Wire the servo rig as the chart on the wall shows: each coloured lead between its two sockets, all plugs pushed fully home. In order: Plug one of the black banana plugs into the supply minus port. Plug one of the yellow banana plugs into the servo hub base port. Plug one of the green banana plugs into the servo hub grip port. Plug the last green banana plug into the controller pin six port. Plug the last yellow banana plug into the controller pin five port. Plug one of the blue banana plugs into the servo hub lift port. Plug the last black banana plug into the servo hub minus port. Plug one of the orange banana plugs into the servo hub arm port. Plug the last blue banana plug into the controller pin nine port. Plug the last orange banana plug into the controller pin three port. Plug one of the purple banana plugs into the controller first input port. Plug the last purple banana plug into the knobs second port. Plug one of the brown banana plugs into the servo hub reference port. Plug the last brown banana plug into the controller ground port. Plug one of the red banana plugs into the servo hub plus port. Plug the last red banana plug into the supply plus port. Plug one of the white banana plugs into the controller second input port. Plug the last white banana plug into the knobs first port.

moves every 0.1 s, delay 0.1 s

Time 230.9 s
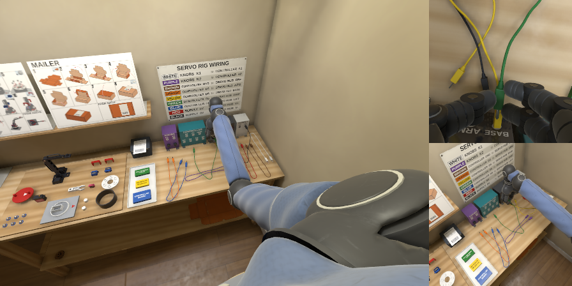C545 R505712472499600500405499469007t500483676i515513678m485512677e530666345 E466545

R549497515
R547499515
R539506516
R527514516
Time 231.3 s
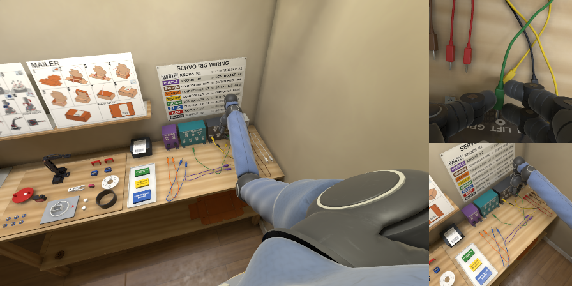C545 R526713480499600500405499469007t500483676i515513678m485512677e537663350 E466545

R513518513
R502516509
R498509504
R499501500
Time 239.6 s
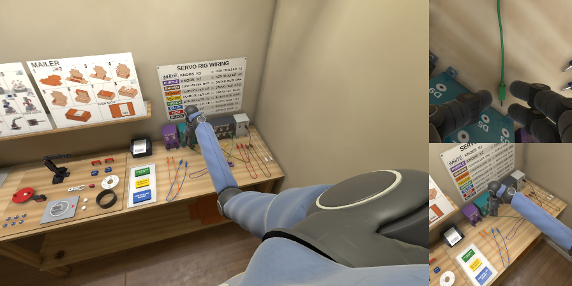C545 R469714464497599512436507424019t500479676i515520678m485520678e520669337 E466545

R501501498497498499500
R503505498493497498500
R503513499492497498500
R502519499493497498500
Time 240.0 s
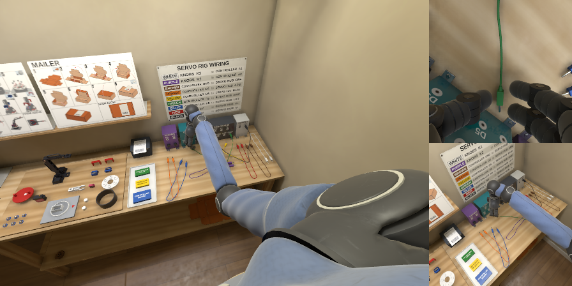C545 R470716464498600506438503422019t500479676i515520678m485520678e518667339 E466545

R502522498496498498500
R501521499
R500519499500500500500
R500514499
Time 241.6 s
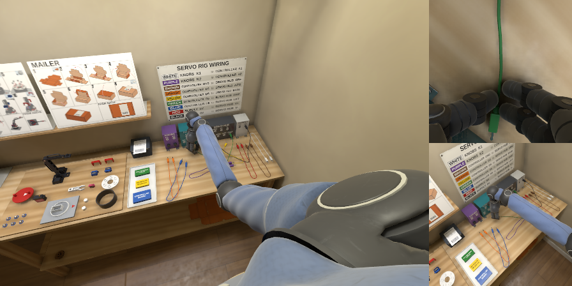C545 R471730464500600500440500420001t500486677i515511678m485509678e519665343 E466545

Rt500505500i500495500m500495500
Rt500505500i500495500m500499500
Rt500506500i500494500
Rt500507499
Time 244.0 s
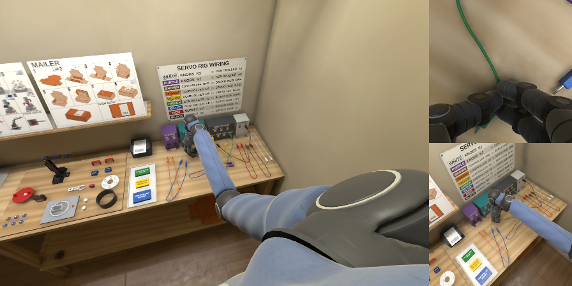C545 R469730455500600500427500431000t500490676i515507677m485507678e518670335 E466545

hold
Rt500497500m500504500
hold
R500498498
hold
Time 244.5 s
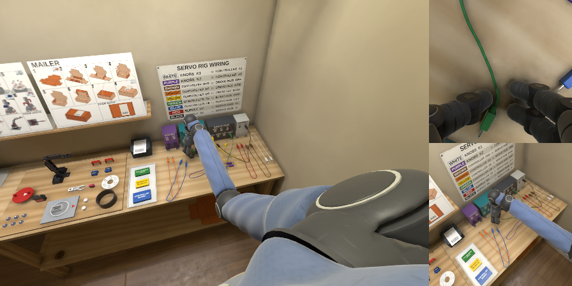C545 R469729455500600500427500431018t500479677i515519678m485519678e518670335 E466545

R500497499
R500496499
R500494499
R499492498
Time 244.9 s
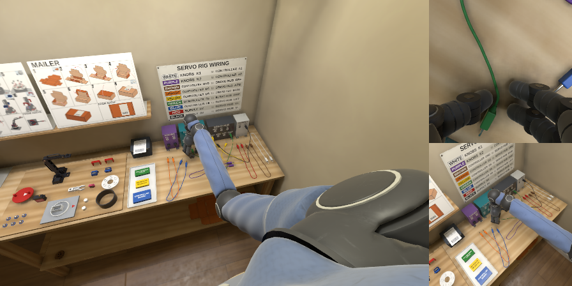C545 R469729455500600500427500431018t500479676i515519678m485519678e518670335 E466545

R499490498
R500493499
hold
hold
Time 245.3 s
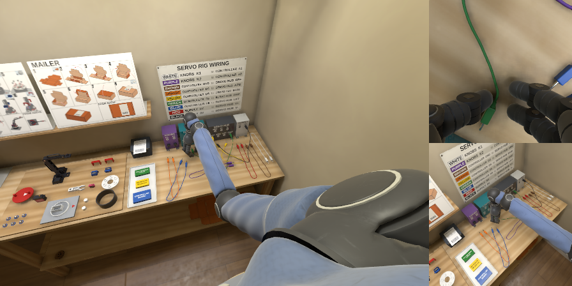C545 R469726455500600500427500431018t500479676i515519678m485519678e517669335 E466545

hold
hold
R499498502500505500500
R497499506500509500500
R496499508500511500500
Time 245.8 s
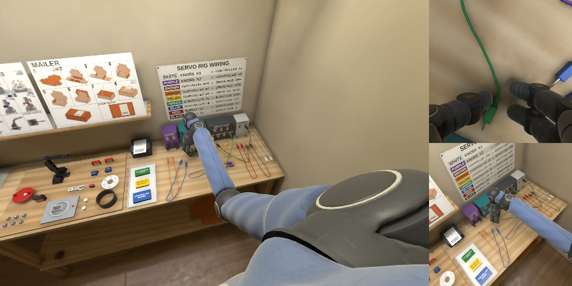C545 R468726457500600500424500435018t500479676i515519678m485519678e517669336 E466545

R496498509501512500500
R495497509501512500500
R496498508500511500500
R497500508500511500500
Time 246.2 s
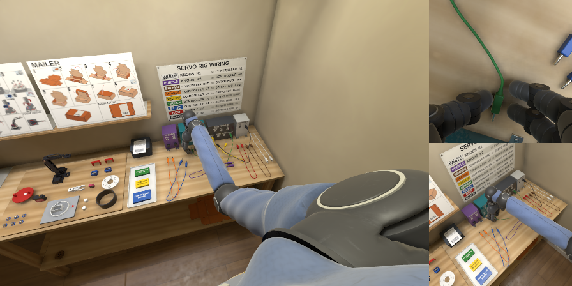C545 R467726461500600500414500450018t500479676i515519678m485519678e516666340 E466545

R497502507501509500500
R498506503501505500500
R499510500
R500507498
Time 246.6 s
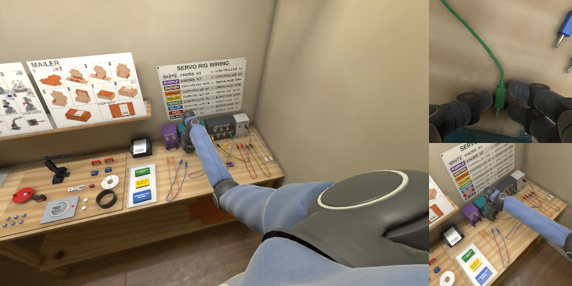C545 R466729464500600500409500460018t500479676i515519678m485519678e516664343 E466545

R500502498
Rm500501500
Rt500504500i500496500m500495500
hold
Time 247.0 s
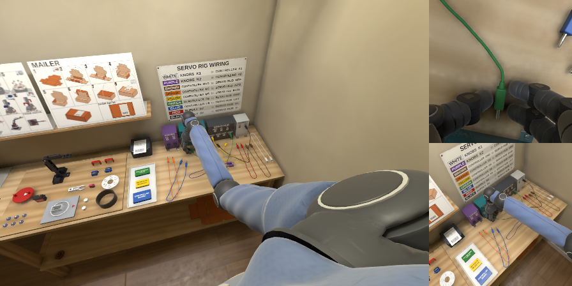C545 R465730464500600501409500460017t500479676i515519678m485519678e516664343 E466545

hold
Rt500504500i500496500m500495500
Rt500504500i500496500m500495500
Rt500504500i500496500m500495500
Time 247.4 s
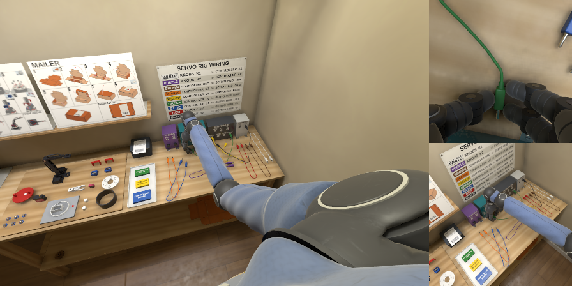C545 R466730464500600501409501460010t500482676i515515678m485514678e516664343 E466545

Rt500501500i500500499m500499500
Rt500505498i500498499m500498498
Rt500508497i500496498m500496498
Ri500495498m500495497
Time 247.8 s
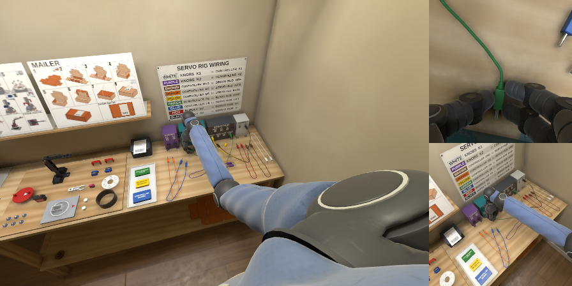C545 R466730464500600501409501460009t500482677i515514678m485512678e516664344 E466545

Rt500508497m500495498
hold
hold
R501491498t500512495i500492497m500492497
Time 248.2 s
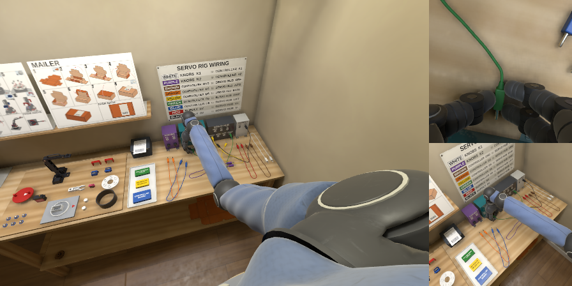C545 R466730464500600501409501460008t500483676i515514677m485512677e516664343 E466545

R504481499t500517492i500488495m500488495
R515476504500503500500
R524478509500506500500i500487495
R521486514499507500500t500514495i500489496m500489496
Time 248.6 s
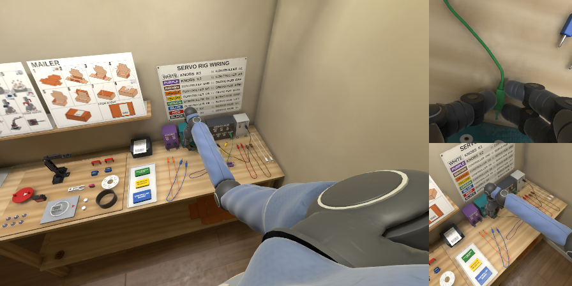C545 R471723465500600501407501462006t500484675i515513677m485512677e517664343 E466545

R511494516499506500500t500511496i500492497m500491497
R503498510500503500500
R501497503
hold
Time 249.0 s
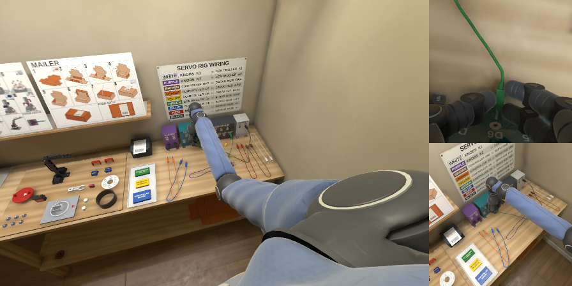C545 R475721471500600500405500469007t500484676i515513677m485512678e518661348 E466545

hold
hold
R500499499
hold
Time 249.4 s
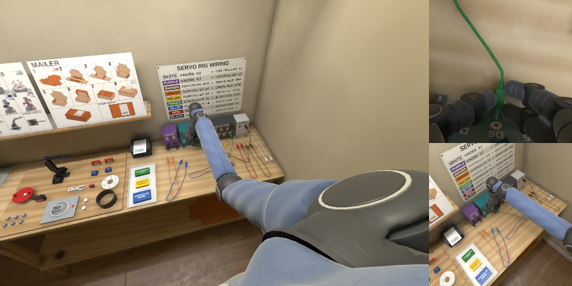C545 R475721471500600500405500469007t500484676i515513677m485512678e518661348 E466545

R500500499
hold
hold
hold
R498497503500499500500
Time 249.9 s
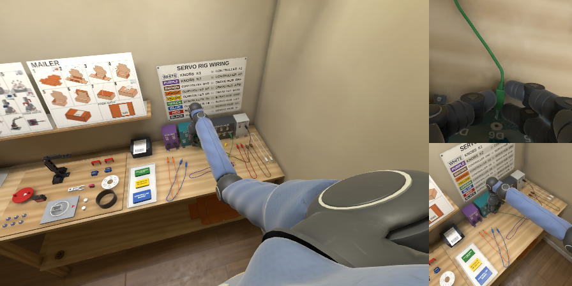C545 R475721471500600500405500469007t500484676i515513677m485512678e518661348 E466545

R497497507499498500500
R497497507
R497498506
hold
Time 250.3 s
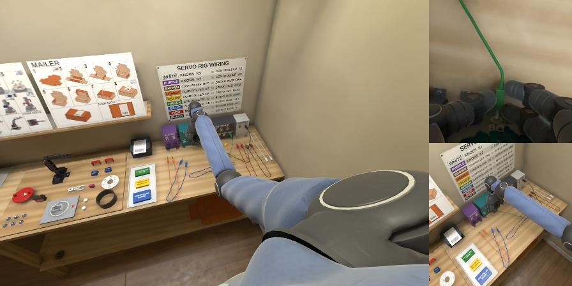C545 R474721474500600499406499467007t500484676i515513677m485512678e517658351 E466545

Rt500512495i500491496m500491496
Rt500514494i500489496m500489495
Rt500515494
Rt500519491i500485494m500485493
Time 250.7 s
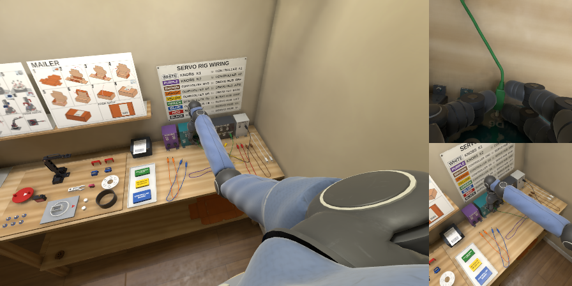C545 R474721475500600499406499467006t500484676i515513677m485512678e517657352 E466545

R499498501t500525487i500481491m500481491
R499498503t500526487i500480491m500480491
R499497504i500479491
R499497503t500520491i500484494m500485494
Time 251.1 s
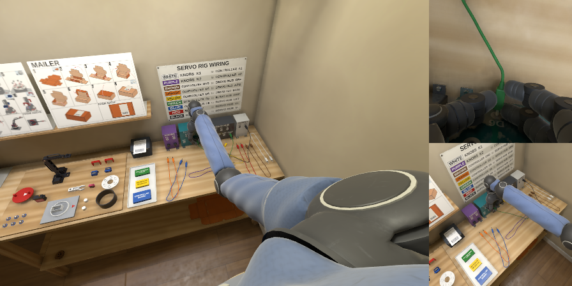C545 R474721475500600499406499467005t500484675i515513677m485511677e517657353 E466545

R499497501500500500500t500507497i500495498m500495498
R499497500t500499500i500501500m500501500
R499498500t500498500i500502500m500502500
hold
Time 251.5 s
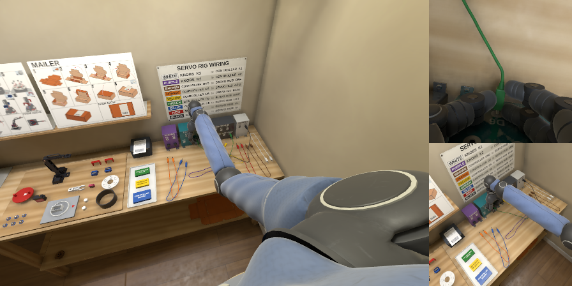C545 R474721476500600499406500466007t500483676i515514678m485512678e517657353 E466545

hold
R499498498
R502500491500505500500
R504503484501509500500t500499501i500497501m500501501
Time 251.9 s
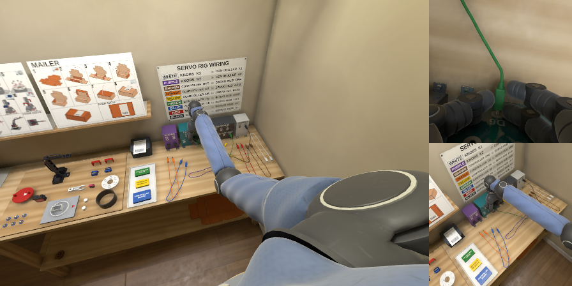C545 R474721475500600499406499466010t500482676i515515678m485513677e517657352 E466545

R503503486501507500500i500496501
Ri500496500
Ri500494500
R500499499t500505498i500496498m500496498
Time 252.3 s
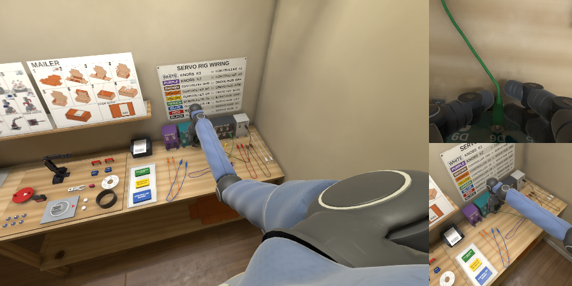C545 R475723471499600501403499475010t500480677i515512679m485515678e518661347 E466545

Rt500516493i500489495m500487495
Rt500526488i500482491m500480491
R500498499t500523489i500484492
R499497500i500485493m500481492
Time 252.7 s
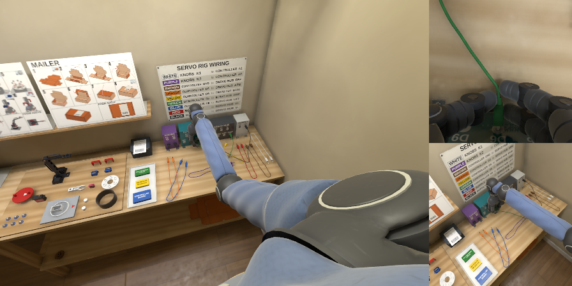C545 R475723471499600500403500475002t500485675i515507676m485513678e518661347 E466545

R498497502t500524488i500484492m500479491
R498497503m500478490
R498496504i500484492
R497496505
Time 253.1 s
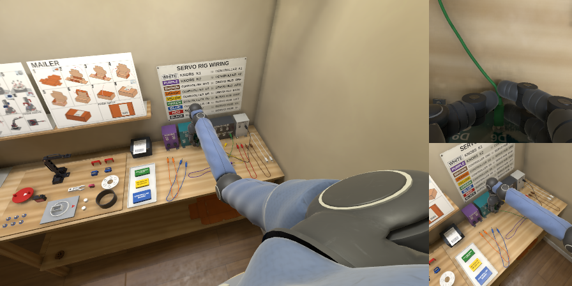C545 R475723472500600500403500475001t500486675i515505676m485513678e518660349 E466545

R497496505
R497496505t500524487
R498496504
hold
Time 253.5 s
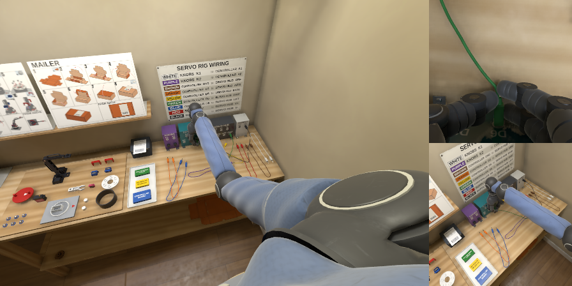C545 R474723473500600500403500475000t500486675i515505676m485513678e517659350 E466545

Ri500484492
hold
hold
hold
